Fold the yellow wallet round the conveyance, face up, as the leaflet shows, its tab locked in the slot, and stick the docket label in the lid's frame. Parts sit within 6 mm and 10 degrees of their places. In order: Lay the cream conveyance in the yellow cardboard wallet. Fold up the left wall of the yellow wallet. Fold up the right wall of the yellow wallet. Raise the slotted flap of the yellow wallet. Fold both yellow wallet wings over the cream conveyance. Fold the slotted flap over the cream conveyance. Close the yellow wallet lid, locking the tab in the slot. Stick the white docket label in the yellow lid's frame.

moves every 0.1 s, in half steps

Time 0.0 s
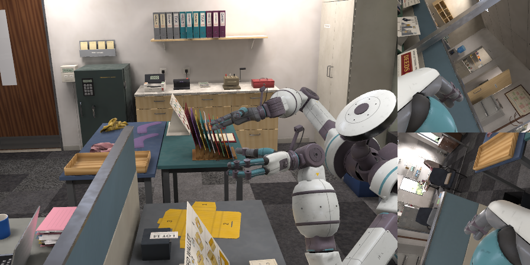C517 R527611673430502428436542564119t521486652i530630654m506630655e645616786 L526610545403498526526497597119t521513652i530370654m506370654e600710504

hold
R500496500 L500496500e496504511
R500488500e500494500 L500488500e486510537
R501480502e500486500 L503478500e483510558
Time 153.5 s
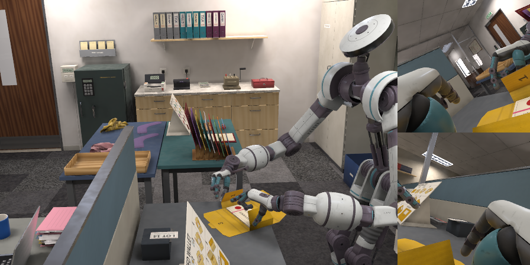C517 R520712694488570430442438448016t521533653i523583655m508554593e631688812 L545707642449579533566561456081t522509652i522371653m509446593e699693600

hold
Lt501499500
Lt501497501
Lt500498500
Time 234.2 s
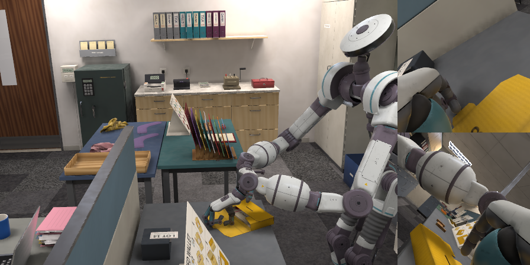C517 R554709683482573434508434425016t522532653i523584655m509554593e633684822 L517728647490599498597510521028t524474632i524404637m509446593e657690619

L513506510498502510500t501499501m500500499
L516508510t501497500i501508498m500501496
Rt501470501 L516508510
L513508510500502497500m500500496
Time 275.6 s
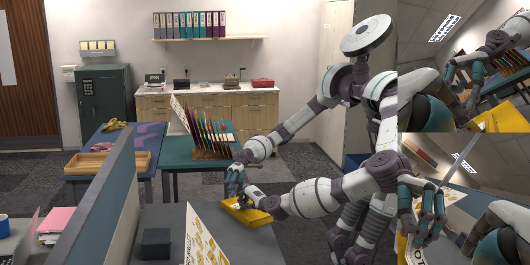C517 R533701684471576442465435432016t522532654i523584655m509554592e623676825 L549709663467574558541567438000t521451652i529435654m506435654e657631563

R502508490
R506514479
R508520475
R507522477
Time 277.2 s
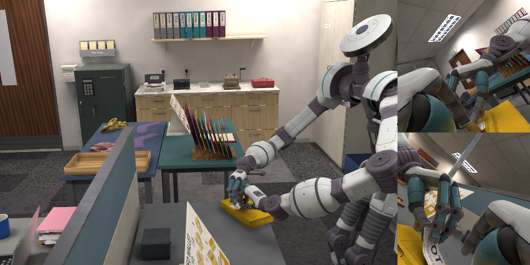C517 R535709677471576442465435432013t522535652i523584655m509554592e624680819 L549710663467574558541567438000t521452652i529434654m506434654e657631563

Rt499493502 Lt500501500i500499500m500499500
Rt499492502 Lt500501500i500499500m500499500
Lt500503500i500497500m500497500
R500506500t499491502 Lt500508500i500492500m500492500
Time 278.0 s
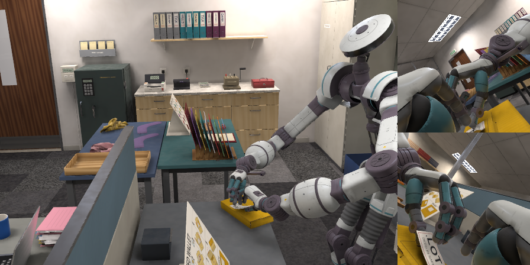C517 R535709677471576442465435432014t522535653i523584655m509554592e624680819 L549710663467574558541567438019t521464653i529425654m506425654e657631563

Rt499489501 Lt501502501
L500498497
Rt499489502 L502500493t501499500
Rt499488502 L504500489t500496500
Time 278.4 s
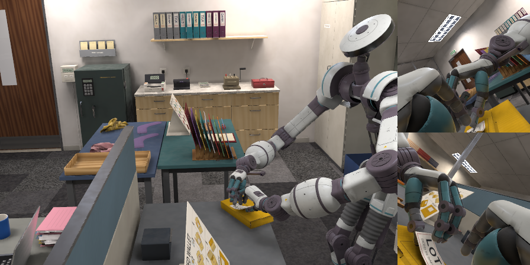C517 R535708677471576442465435432014t521534653i523584655m509554592e624680819 L549710663467574558541567438020t522465653i529425654m506425654e658631563

L509500485t500495500
Rt499488501 L512500480t500495500
L515500475i501499500
Rt499488501 L523500474
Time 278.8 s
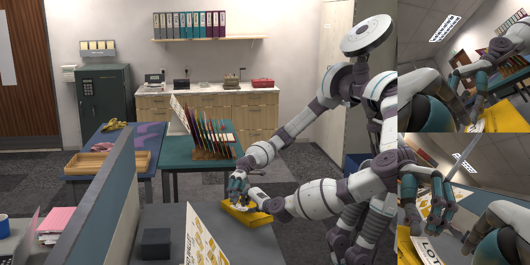C517 R535708677471576442465435432015t521534653i523584655m509554592e624680819 L552709658467574558541567438014t522460653i530425654m506425654e661630561

L529498479500502500500
Rt499487502 L542496492498504501500
L552494504498506504500
L557498513498506504500
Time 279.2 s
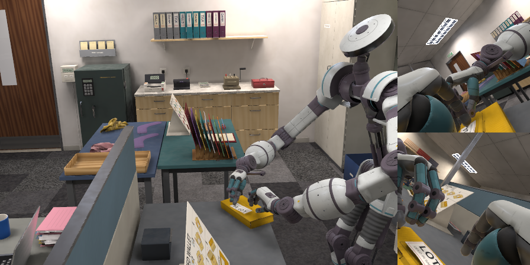C517 R535708677471576442465435432015t521533653i523584655m509554592e624680819 L562709657467574558538567436014t522459653i530425654m506425654e668628557

L554502516
L542508517500504500500
L529516517
L514520511
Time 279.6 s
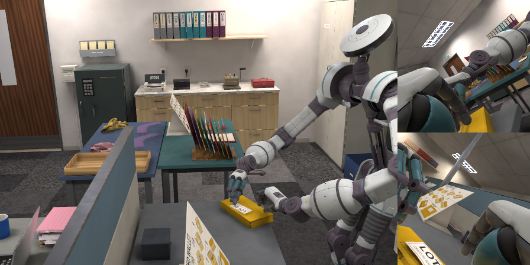C517 R535708677470576442465435432015t521533653i523584655m509554592e624680819 L571711660467574558536567435014t522459653i530425654m506425654e673629556

L505518503
L500510500
hold
Rt499487501 L498504501
Lt499503500
R500510500
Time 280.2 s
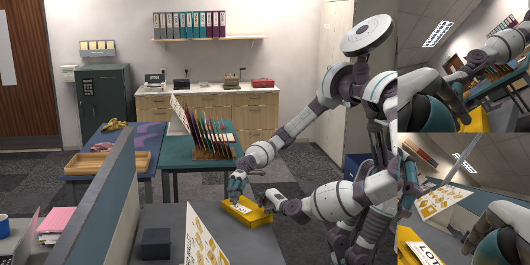C517 R535708677470576442465435432015t521533653i523584655m509554592e624680819 L571712660468574558536567435012t521457652i530425654m506425654e673630556

R503508495 Lt500504501
R508508488t499487502 Lt500505501
R515508477t500487502 L497504500
R520510468t502488502 Lt500505501
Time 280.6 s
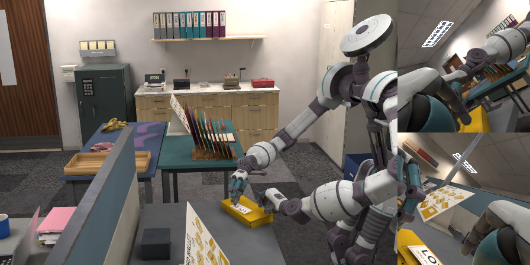C517 R537708674470576443465435432019t517530653i523584655m509554592e625682817 L571712660468574558536567435013t521458652i530425654m506425654e673630556

R524512460t505490502
R524512460t506491502 Lt500505502
R526512459t507492502 Lt500506502
R527514457
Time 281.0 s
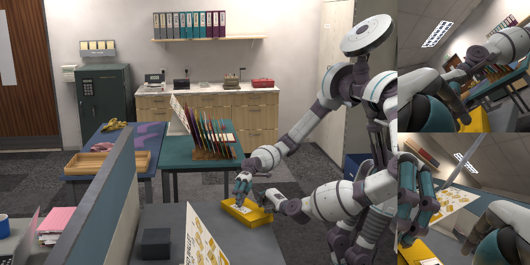C517 R542707667470577443466436432017t518531654i523584655m509554592e630688810 L571712660468574558536567435013t521458653i530425654m506425654e673630556

R524514457t508492501
R526512459t508492501 L497506500t500507502
R522510464
R517510471
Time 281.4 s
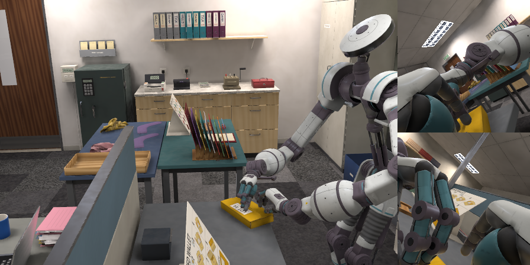C517 R546708660470577443465436432017t523531654i523584655m509554592e634693802 L571712660468574559536567435012t521457653i530425654m506425654e673630556

R510510481t504493501 Lt500508501
Rt503493501
Rt502494501 Lt500508501
Lt500508502
R502508496t501492501i500502500 Lt500511502i500498500m500497500
R500500497t501488501i499505500 L499504498t500516501i500494500m500494500
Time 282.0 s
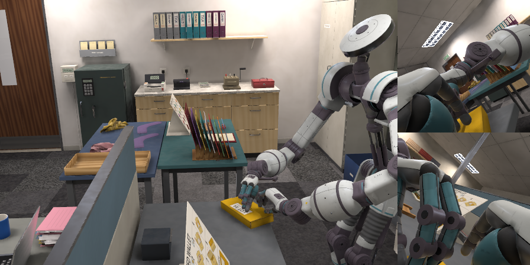C517 R547708658470576443465436432018t523531654i523584655m509554592e635695800 L571712660468574559536567435014t521458653i530424654m506425654e673630556

R500490500t501483500i499509500 L499498498t500521501i500491500m500491500
R498474507t500479500i498511500 L500488497t500526501i500490500m500489500
R497460515t499479499i499510500 L502478493t500528500i500489500m500489500
R496452534t498492499 L507464489t500528499i500489500m500489500
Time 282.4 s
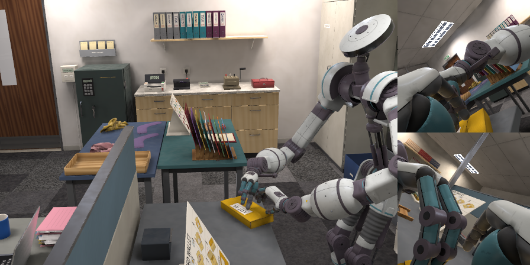C517 R547703660471576443465436432044t524511654i521595655m509554592e634694801 L571709660468574559536567435044t522477653i530413654m506412654e674628555

R499452555t498505500 L512452480t500525498i500489500m500489500e519460482
R502452573t498509500 L519436472t500506499e531448478
R502452581t499508500 L525426464t499491501e542444476
R501452584 L528422462t499486501e549442475
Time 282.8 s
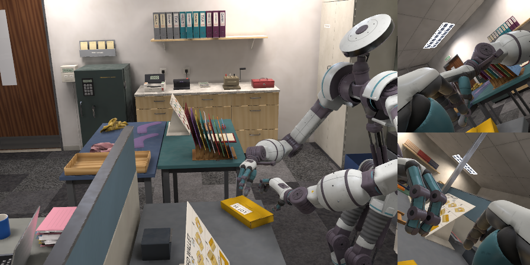C517 R547692674470576443465435432040t521516653i521598655m509554592e634689815 L575695654467574558536567435071t522493652i530402654m506402654e681618550

R502458581 L530430460t500489501e549448478
R501462571 L522446470
R499466560 L515464480
R498480535 L505482491
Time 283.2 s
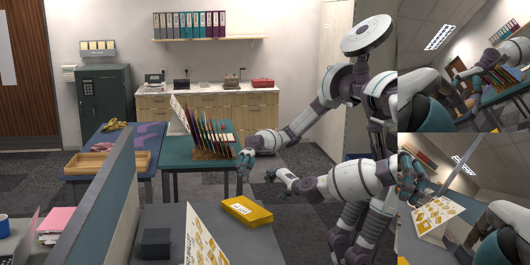C517 R548684688470576443465435432039t521517653i521598655m509554592e635680830 L579684648467574558536567435061t521483653i530402654m506401654e689610547

hold
hold
hold
hold
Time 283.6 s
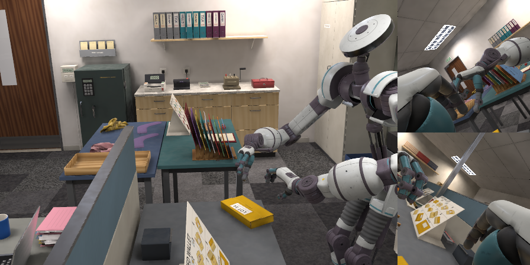C517 R547682691471576443465435432039t521517653i521598655m509554592e635679832 L580683647468574558536567435061t521483653i530402654m506401654e690609547

R501500502
L501502502
hold
hold
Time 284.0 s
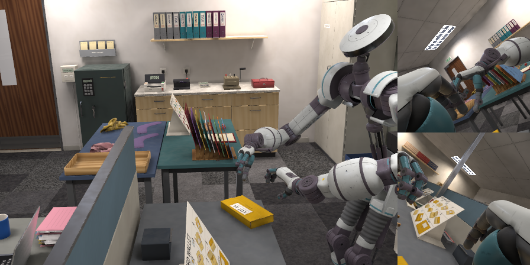C517 R547682691471576443465435432039t521517653i521598655m509554592e635679832 L580683647468574558536567435061t521483653i530402654m506401654e690609547

hold
hold
hold
hold
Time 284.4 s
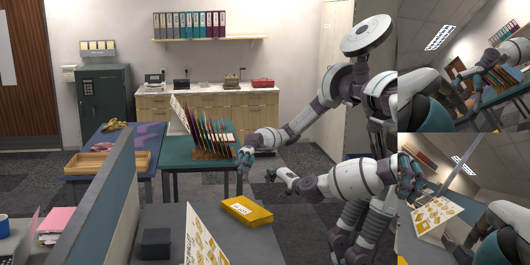C517 R547682691471576443465435432039t521517653i521598655m509554592e635679832 L580683647468574558536567435061t521483653i530402654m506401654e690609547

hold
hold
hold
hold
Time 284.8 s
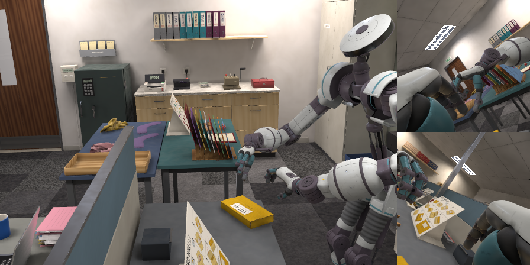C517 R547682691471576443465435432039t521517653i521598655m509554592e635679832 L580683647468574558536567435061t521483653i530402654m506401654e690609547

done
